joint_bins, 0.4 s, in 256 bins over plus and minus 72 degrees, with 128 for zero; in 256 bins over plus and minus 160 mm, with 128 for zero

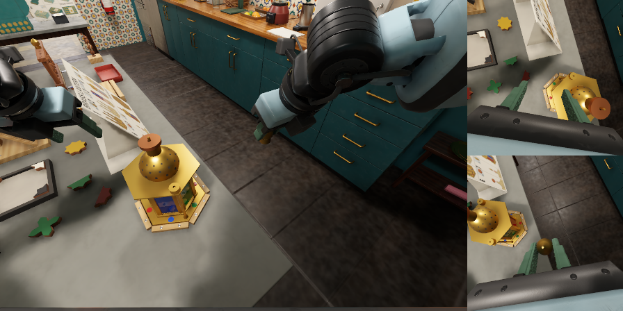R joints 139 34 -102 117 -92 66 57, 483 -70 295, 40 22 -89, 48 -87 0, 29. L joints 121 68 -82 122 -101 90 64, 486 331 285, 42 6 -90, 18 -98 2, 68. Torso joints 443. Base. Head 0 47. Camera 172 0 556, 68 0 -73, 0 -100 0

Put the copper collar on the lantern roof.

122 101 136 106 136 122 104 0 128 128 128 128 128 128 128 158 128 128 128 128 128 128
